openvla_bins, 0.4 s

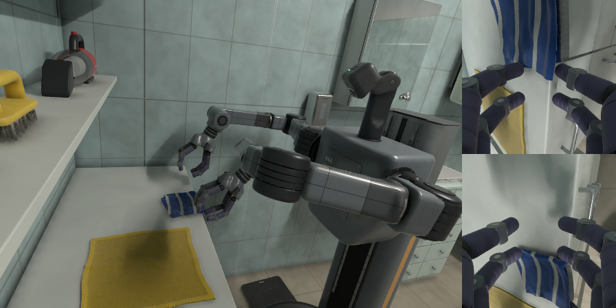R -193 65 1191, -54 83 15, 78 43 45, 49, tips 22 -34 176, 22 34 176, -22 35 176, -22 -34 176. L -100 209 1006, -75 66 3, 59 65 48, 39, tips 22 29 176, 22 -29 176, -22 -29 176, -22 29 176. Camera 1445, 11 -93 -35

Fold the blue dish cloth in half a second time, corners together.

128 128 128 128 128 128 84 128 128 128 128 128 128 128 128 128 128 128 128 125 128 128 128 128 128 67 128 128 128 128 128 128 128 128 128 128 128 128
